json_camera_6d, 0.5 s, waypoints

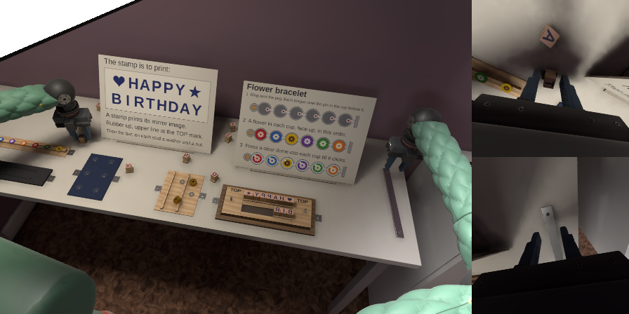R 536 33 1099, -3 63 78, 99 11 -5, 36. L -566 -75 1198, -3 63 78, 99 -6 9, 36. Camera 1724, 3 -63 -78
{"right": {"position": [0.536, 0.033, 1.099], "rotation": [0.118, -0.770, 0.627, 0.993, 0.111, -0.051], "gripper": 0.036}, "left": {"position": [-0.566, -0.075, 1.198], "rotation": [-0.110, -0.774, 0.624, 0.993, -0.064, 0.095], "gripper": 0.036}}

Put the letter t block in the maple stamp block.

{"right": {"position": [0.536, 0.033, 1.099], "rotation": [0.118, -0.770, 0.627, 0.993, 0.111, -0.051], "gripper": 0.036}, "left": {"position": [-0.566, -0.075, 1.199], "rotation": [-0.109, -0.778, 0.619, 0.994, -0.066, 0.093], "gripper": 0.000}}
